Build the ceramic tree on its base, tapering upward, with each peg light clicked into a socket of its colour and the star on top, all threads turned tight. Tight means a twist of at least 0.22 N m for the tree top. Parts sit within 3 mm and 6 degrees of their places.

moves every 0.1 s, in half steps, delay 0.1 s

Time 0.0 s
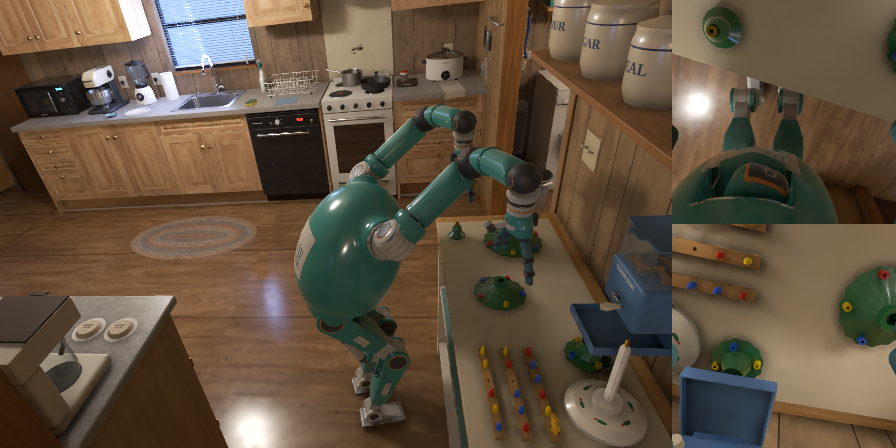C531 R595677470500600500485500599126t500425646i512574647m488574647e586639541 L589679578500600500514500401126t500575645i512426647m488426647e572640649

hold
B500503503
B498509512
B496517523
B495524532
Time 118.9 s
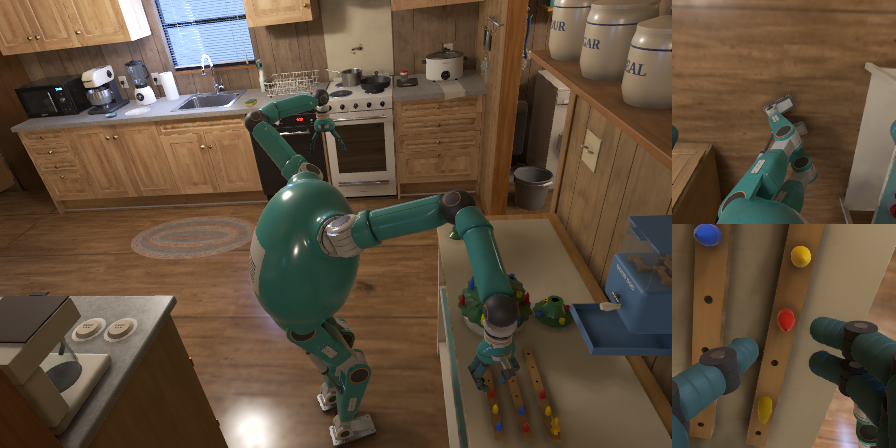C531 R572732424500600500401500485031t500476646i512524646m488523646e564647493 L471682706500600500599500485126t500575645i512426647m488426647e405632672

R500514500t500505500i500496500m500496500
R500530500i500495500
R500534500t500506500m500496500
R500528500t500505500i500495500m500496500
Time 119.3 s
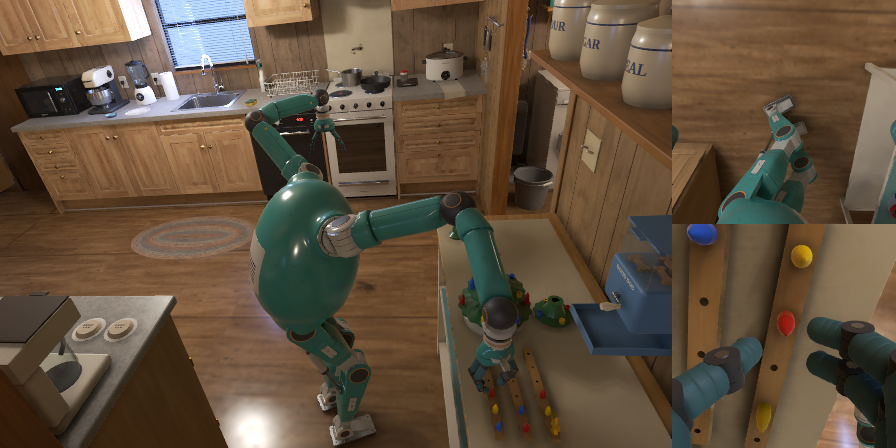C531 R572736424500600500401500485023t500480646i512520646m488520646e564649492 L471682706500600500599500485126t500575645i512426647m488426647e405632672

R500518500t500505500i500495500m500496500
R500510500t500505500i500495500m500496500
R500504500t500505500i500495500m500496500
R502502501t500505500i500495500m500496500
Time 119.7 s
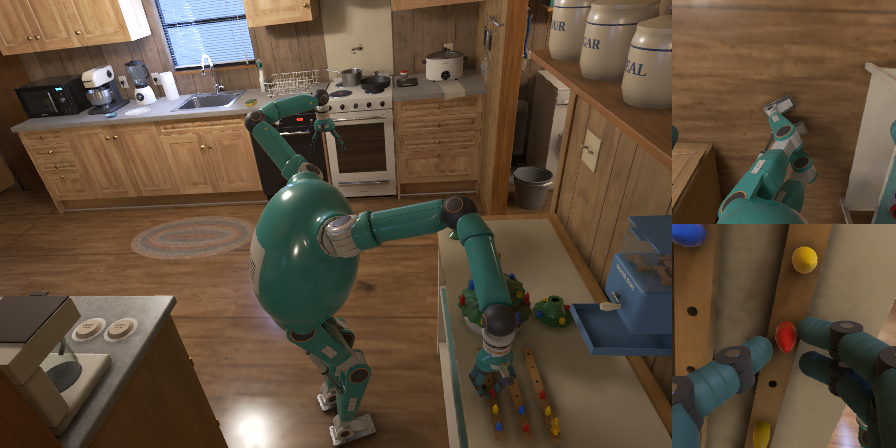C531 R572740424500600500401500485012t500486646i512515646m488516646e565650491 L471682706500600500599500485126t500575645i512426647m488426647e405632672

Rt500505500i500495500m500496500
R502500501t500501500i500500499m500495500
R502500501i500500499m500495500
Rm500495500
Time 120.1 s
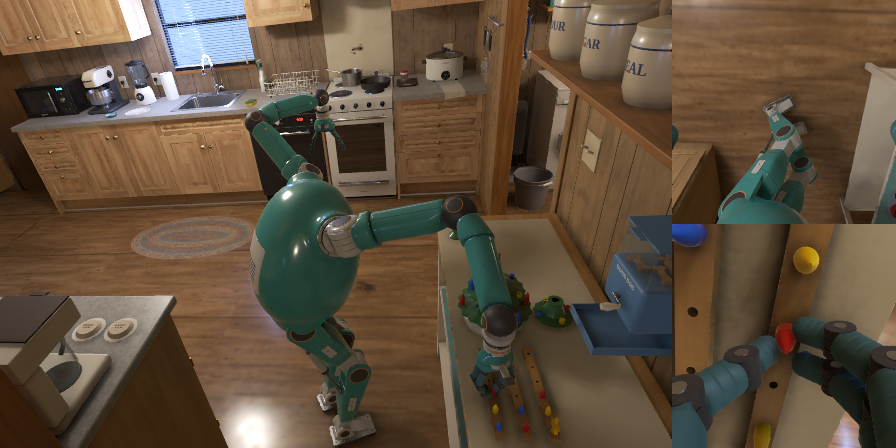C531 R572740425500600500401500485006t500489646i512514647m488511646e565650492 L471682706500600500599500485126t500575645i512426647m488426647e405632672

Rm500495500
R502498501t500502499m500500499
R500488500t500511495i500493497m500495497
R499474502t500516492i500488495m500491495
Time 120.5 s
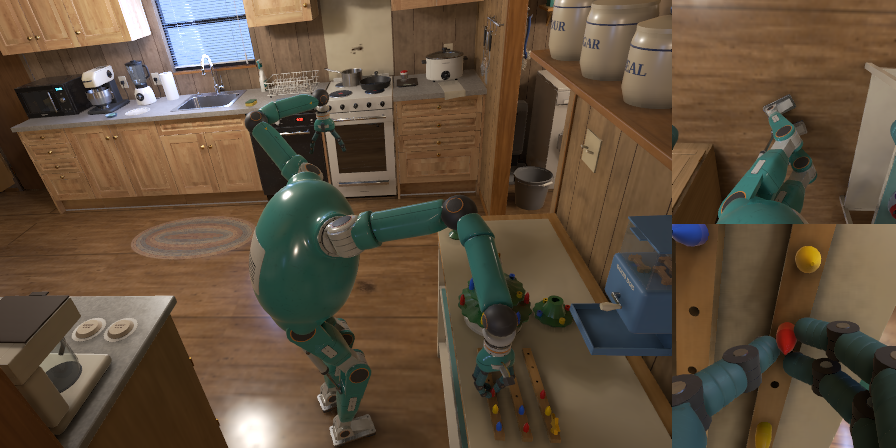C531 R572739425500600500401500485002t500491645i512514646m488506645e565650492 L471682706500600500599500485126t500575645i512426647m488426647e405632672

R497452507500506500500t500511495i500490496m500494497
R496434522502510501500i500488495
R492434550502514501500i500487495m500497499
R490444579500518500500t500509496m500496499
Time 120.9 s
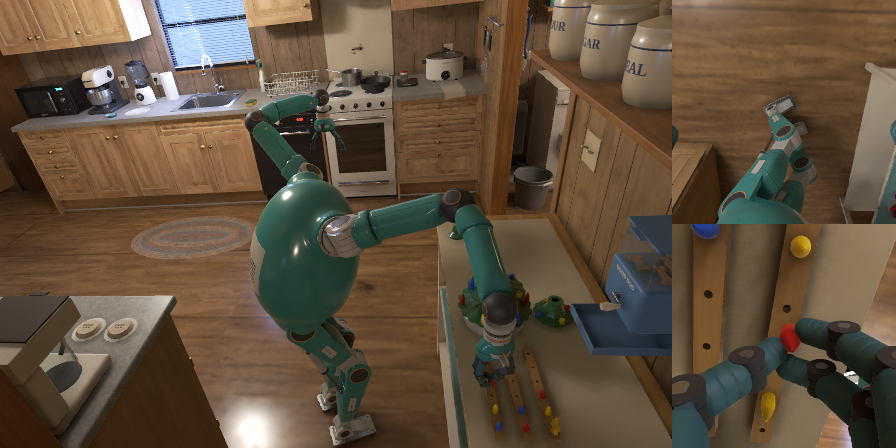C531 R572728428500600501401500490000t500493644i512514646m488502644e564643499 L471682706500600500599500485126t500575645i512426647m488426647e405632672

R487452593500520500500t500511495i500486494m500495498
R486456595500518500500t500513494i500484494m500493497
R486458595502518501500t500515492i500482492m500492496
R486458595501518503500t500517491i500480491m500491495
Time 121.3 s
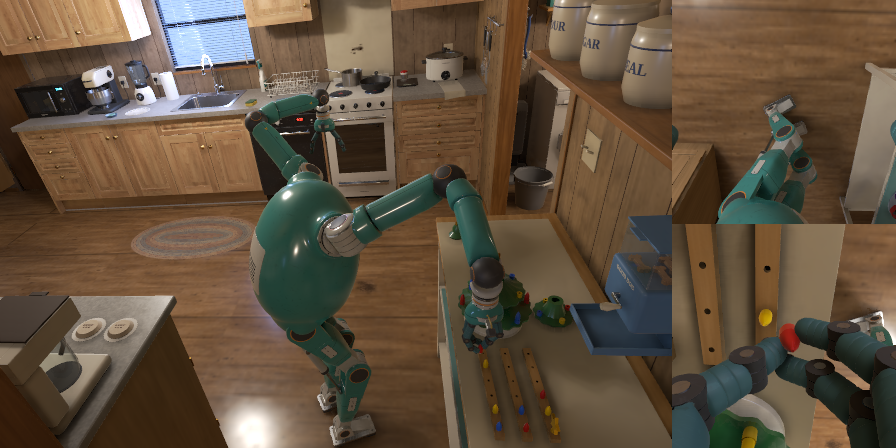C531 R568716450500600500400500506000t500494644i512514646m488501643e561635521 L471682706500600500599500485126t500575645i512426647m488426647e405632672

R486458595501518503500t500519489i500478490m500489494
R488458596502518501500t500519489
R488458596502518501500t500520489i500476489m500489494
R490460596500520500500
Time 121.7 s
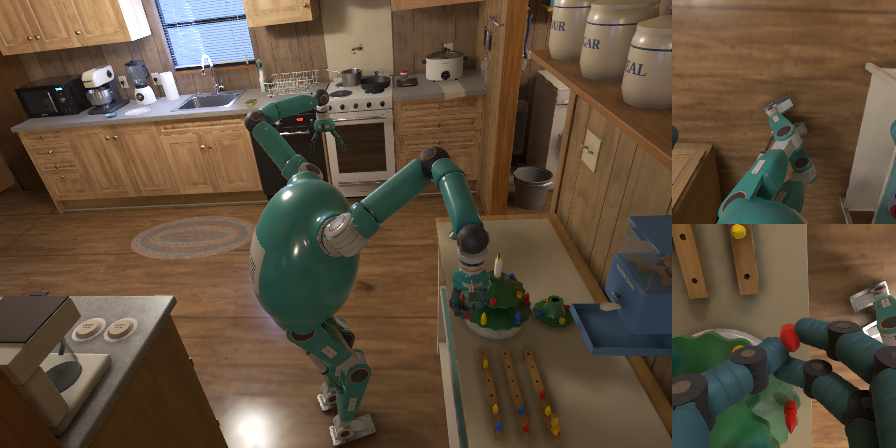C531 R565707471500600500402500519000t500494644i512514646m488499643e553632543 L471682706500600500599500485126t500575645i512426647m488426647e405632672

R499460596500520500500
R509462595502520501500
R530468590501522503500
R550478585501522503500
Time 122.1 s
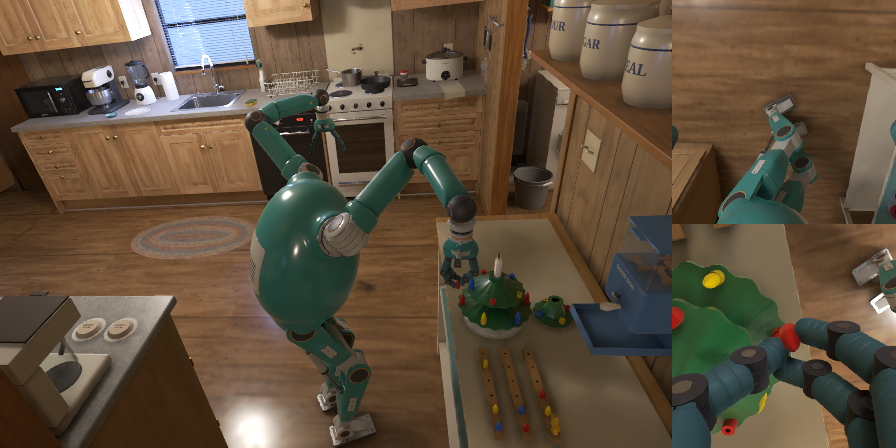C531 R566700489500600500405500533000t500494644i512514646m488499643e543635562 L471682706500600500599500485126t500575645i512426647m488426647e405632672

R571488573502520501500e482524536
R584494561503520499500
R582500550503518499500
R575504541502516501500
